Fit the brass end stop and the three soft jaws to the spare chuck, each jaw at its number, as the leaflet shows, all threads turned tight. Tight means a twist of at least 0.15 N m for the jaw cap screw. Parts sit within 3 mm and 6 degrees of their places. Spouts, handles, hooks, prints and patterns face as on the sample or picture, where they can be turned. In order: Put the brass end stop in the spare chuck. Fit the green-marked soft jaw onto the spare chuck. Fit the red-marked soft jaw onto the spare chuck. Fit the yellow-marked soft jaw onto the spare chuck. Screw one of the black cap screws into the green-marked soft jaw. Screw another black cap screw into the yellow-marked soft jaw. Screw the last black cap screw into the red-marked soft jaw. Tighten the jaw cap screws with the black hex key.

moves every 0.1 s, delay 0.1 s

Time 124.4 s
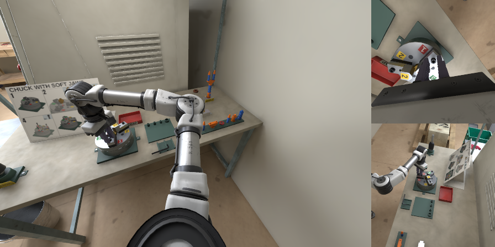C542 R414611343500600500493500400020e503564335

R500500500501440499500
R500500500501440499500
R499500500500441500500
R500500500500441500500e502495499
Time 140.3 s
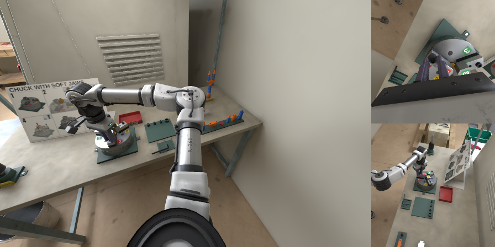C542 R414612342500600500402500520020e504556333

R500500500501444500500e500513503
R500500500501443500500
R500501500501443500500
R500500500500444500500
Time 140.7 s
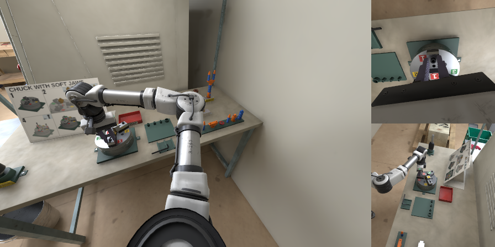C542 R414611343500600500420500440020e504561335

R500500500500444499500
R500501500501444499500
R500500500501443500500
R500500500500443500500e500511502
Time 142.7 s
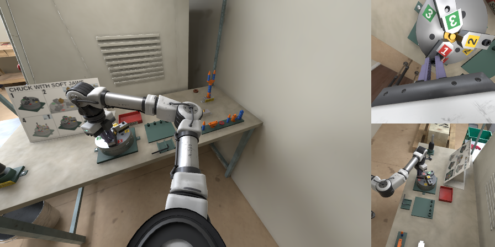C542 R414612342499600499527501596012e502571337

hold
hold
R501500501500512500500
R501500501500526500500
R501500500500541500500
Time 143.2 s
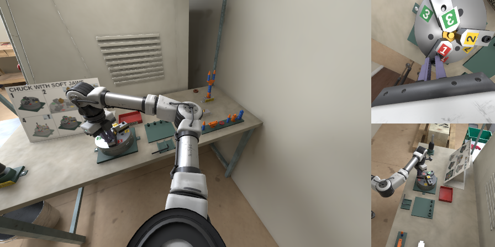C542 R414612342499600499539501592012e503571337

R500500500500552500500
R500500500499558500500
R500500500499559500500
R500500500499558500500
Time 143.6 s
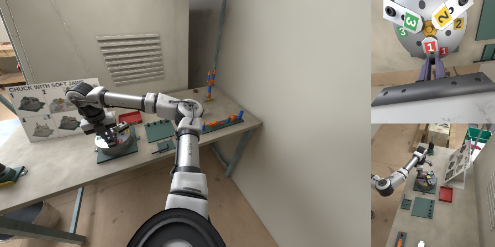C542 R414612342500600500592500538012e503568336

R500500500500558500500
R500500500500558500500e501494499
R500500500500558500500
R500500500500558501500
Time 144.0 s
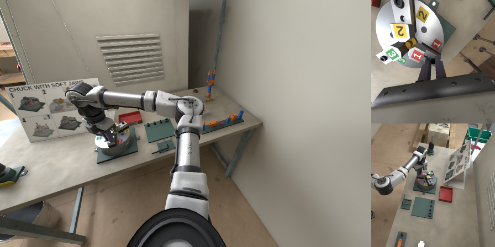C542 R414612342500600500583500445012e503564335

R500500500500558501500
R499500500499559501500
R499500500499559501500
R499500501500558501500
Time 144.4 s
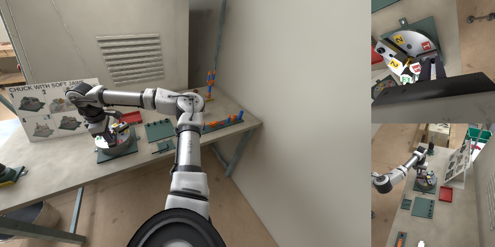C542 R414612342500600499521499402012e504561335

R499500501500555500500
R499500501500542500500
R499500501500528501500
R499500501500521501500
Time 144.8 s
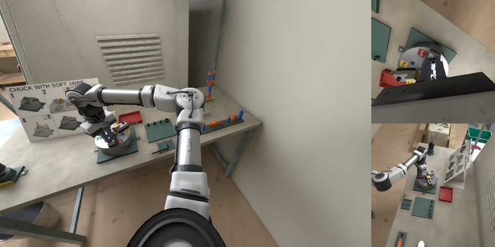C542 R414612342500600499453500412012e504557334

R499500501500520500500
R499500501500519500500
R499500501501522501500
R499500501501535501500
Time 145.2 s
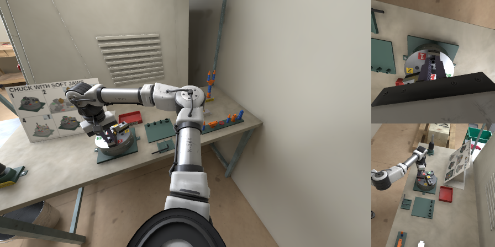C542 R414612342500600499429500430012e504555333

R499500501500550501500e499493498
R499500501500557501500
R499500501500558501500e500492497
R500500501500558501500e501500500
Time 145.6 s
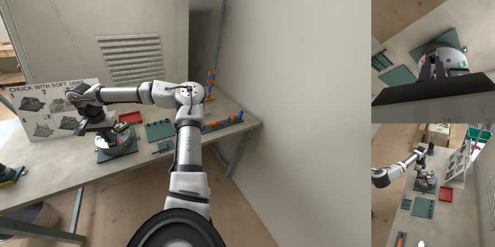C542 R414612342500600500400500496012e504551332

R500500500500495500500e500500500
hold
hold
hold
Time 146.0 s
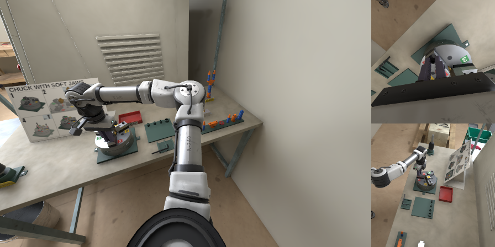C542 R414612342500600500400500503012e504550332

hold
R500500500500500500510
R500500500500500500508
hold
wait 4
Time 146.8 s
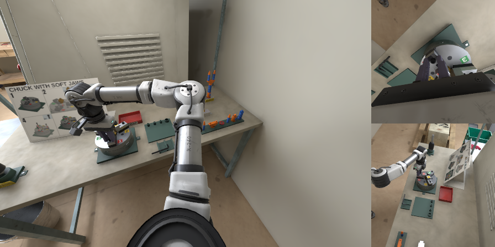C542 R414612342500600500400500502020e504551332

R500493500
R501483500500499500500
R513480499500487499500
R528482498501472497495
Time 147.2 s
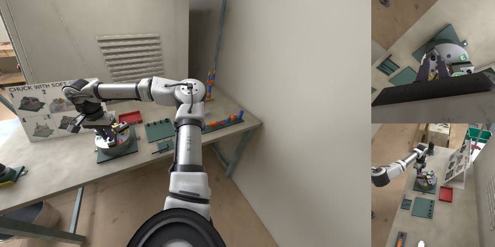C542 R416606342501600500400501495020e506548331

R539491497502461496500
R544500497502454495500
R545509497503451494500
R543514498504450495500
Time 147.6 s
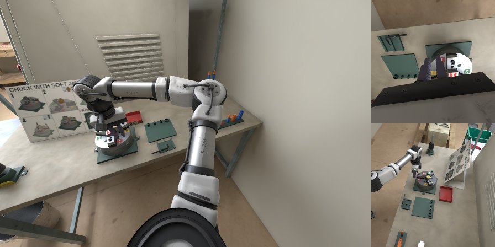C542 R432604341505600505419507442015e517549329

R542519498504450496500e544522492
R540522498504450497500
R539524498505450498500
R538524498505451499500
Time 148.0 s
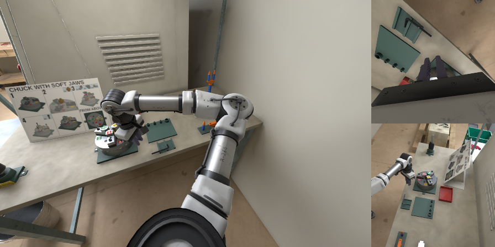C542 R450613340502599514480515403015e536557325

R533525499505457499500
R526527500504465500500
R515526501502477500500
R505522503501490500500
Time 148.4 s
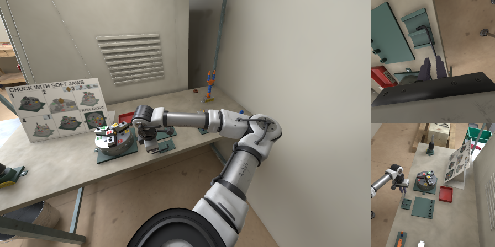C542 R463625340491598519537521410015e556569315

R500514503
R500506501
hold
hold
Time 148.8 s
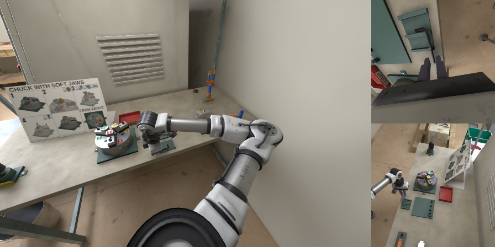C542 R463629341491598519541522412015e558573314

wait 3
R500505502499500499500
R500510503498500499500
R499512503
R499512502499500500485
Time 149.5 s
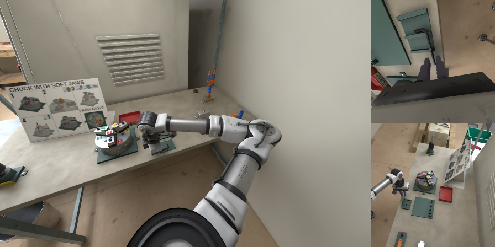C542 R463632341492598518542520411015e557574315

R499507501
hold
hold
hold
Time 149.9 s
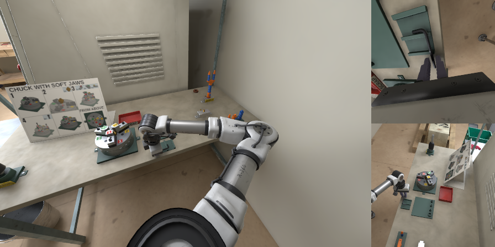C542 R463635342492598517542519411010e557575315

hold
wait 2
R500500500501500500500
R500500500505500502500
R500499500509501504500
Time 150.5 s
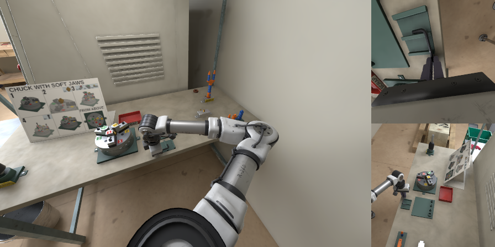C542 R463635342491598519541521411005e557575315

R500498500511501505500
R500498500512502505500
R500498500513502506500
R499499501513502506500
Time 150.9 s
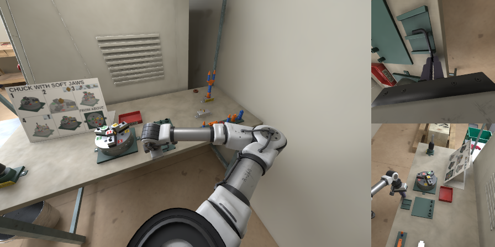C542 R463634342484591538536541416005e562577310

R496501501509501504500
R493503501505500502510
R494503501
hold
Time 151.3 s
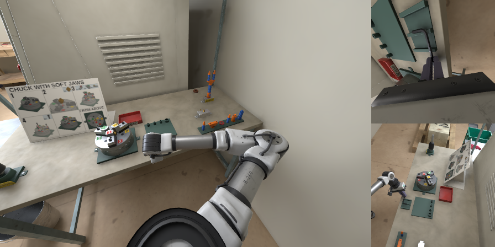C542 R461635342480587546534550420005e563579309

hold
hold
hold
R500498500
R501492499
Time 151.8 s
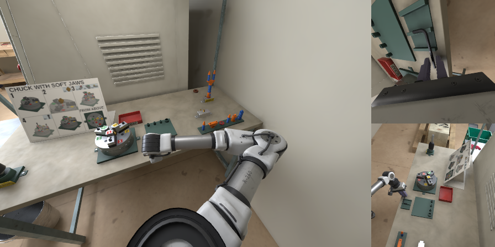C542 R461635342480587546534550420015e562579310

R502486497499502499500
R505486499495508498500
R506490502490515497500
R509495506485523497500e484495515
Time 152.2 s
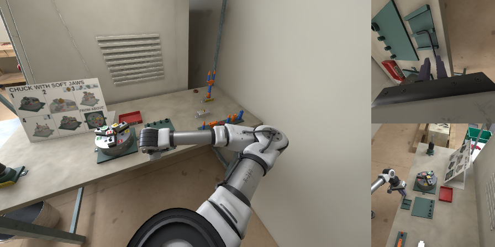C542 R462630342486589543528545415015e561576311

R510499508482528497500
R511501508480529499500
R511501509480530501500
R511501509480530504500
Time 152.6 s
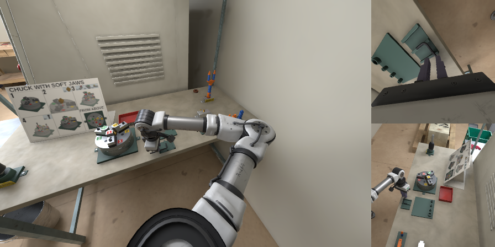C542 R467629345501598519491519402015e555575317

R511501509481530506500
R511501509482530508500
R511501509483529509500
R511500509484529512500
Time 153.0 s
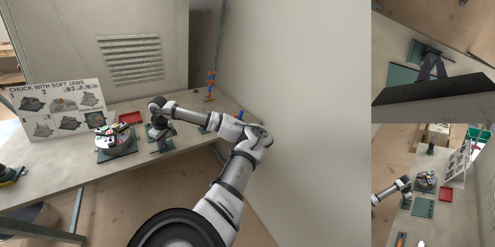C542 R471629349494599491448489415015e555579316

R510500509485529514500
R510501508487528514500
R509501508490526514500
R507500507493521512500
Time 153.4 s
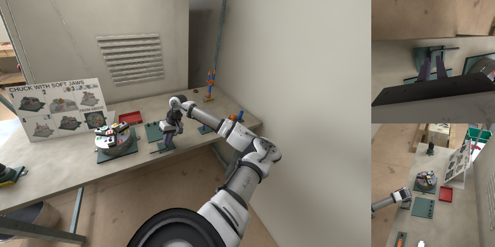C542 R476629353467592478423460450015e562588310

R505500504496514508500
R503500502498507504500
hold
hold
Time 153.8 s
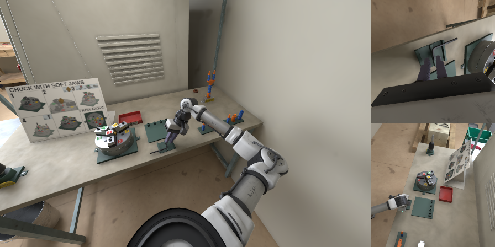C542 R477629355454586480420450467015e567595303

hold
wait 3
R497506498501500500500
R493511496
R492513496e498510500
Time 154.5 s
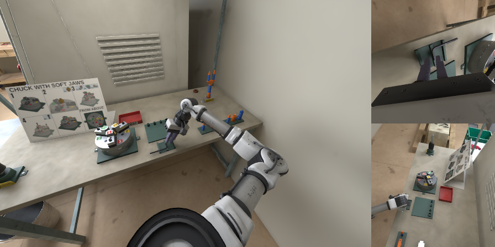C542 R477630354454587480420450466015e567595303

R493512498e498510500
R499508500
R504503501
hold
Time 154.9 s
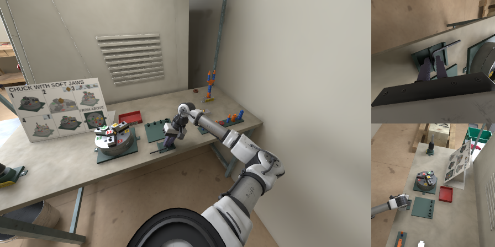C542 R474635353454587481420450466015e566598303

hold
R499501500
R497501499500500500486
R497501499
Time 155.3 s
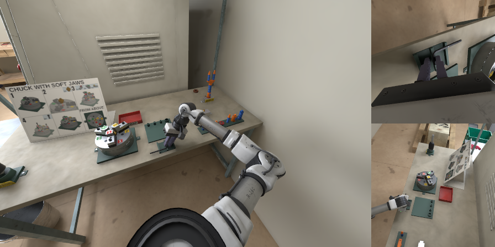C542 R475635353454587481420450466015e566598303

hold
hold
hold
hold
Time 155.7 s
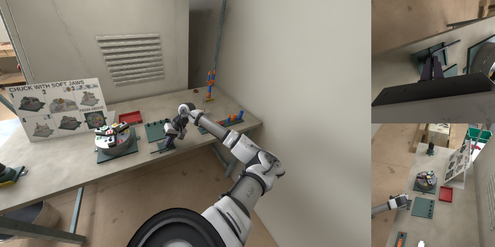C542 R474635353454587481420450466005e566598303

R500499500
R500492500
R498482501501499499500
R491469508504493494500
R483460516507485490500
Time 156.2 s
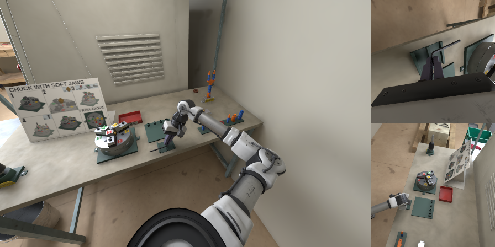C542 R474630354456588481420452464005e566596304

R473458522511479485500
R466459524515475483500
R462459522518473484500
R462460519519473485500
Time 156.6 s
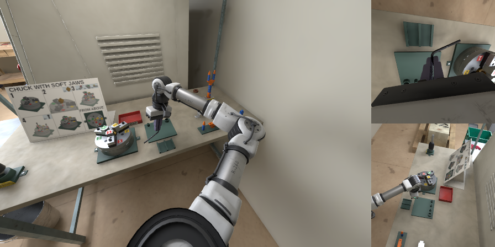C542 R462611363482598488430479432005e550575321

R462461515521474487500
R461462512523474490500
R462465508523474493500
R463469505523474495500
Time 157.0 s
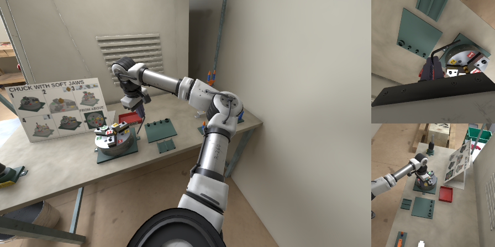C542 R443593370499598521467519408005e527554328

R465474503524475497500
R467479502525475500500e497492498
R469484501524475503500e507503499
R472489500523475505500e514508498
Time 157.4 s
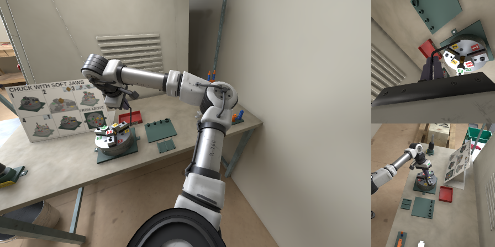C542 R430584371489586549498549413005e524550328

R476492500523475507500
R479494500522476510500
R484496501519478511500
R489499501515480510500
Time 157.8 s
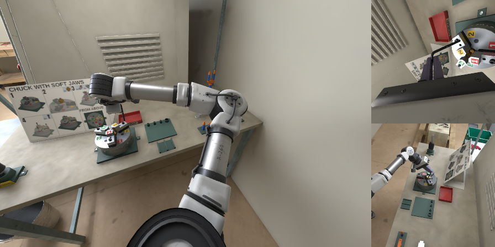C542 R419581371459563565518576438005e531555327

R493505501510486508500
R497509501506492505500
R498507501
R500503501501499501500
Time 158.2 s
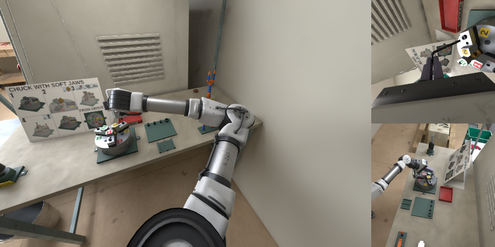C542 R417583371441549564520586453005e540567325

hold
hold
hold
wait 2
R499504500499502500500
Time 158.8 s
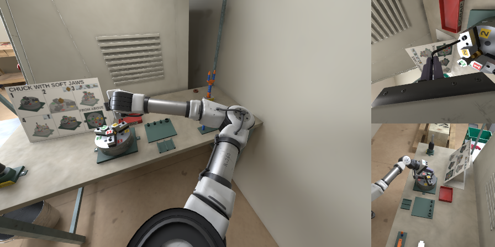C542 R417583371440549564520586453005e541568325

R498508501498503501500
R498508501498503501500
R500506500
R501505500
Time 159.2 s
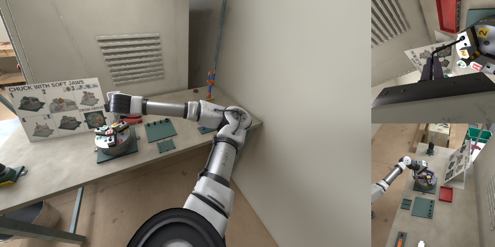C542 R416586371442550565517585450005e539569326

R501504500
hold
R500502500
R500502502
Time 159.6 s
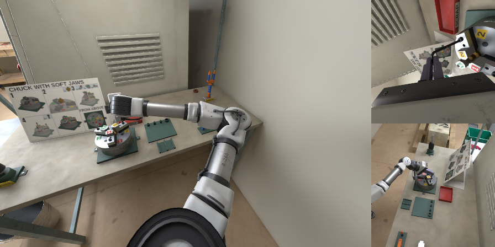C542 R416587371442549565517585451005e539570326

R500503503500500499500
R498503500502500496500
R495503496505500492500
R493504494506500491500
